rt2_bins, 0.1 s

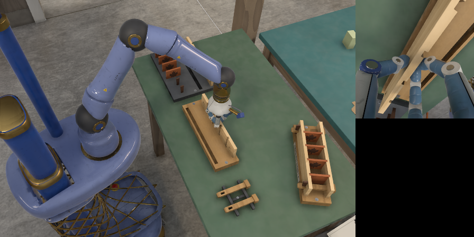R 470 -205 76, -1 1 -100, -97 26 1, 6, tips 0 -17 145, 7 5 143, -6 5 143. Base. Camera -102 -747 1153, 34 48 -81, 81 -59 -1

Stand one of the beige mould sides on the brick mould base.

0 128 128 127 128 128 128 255 128 111 140 132 139 135 125 139 134 128 128 128
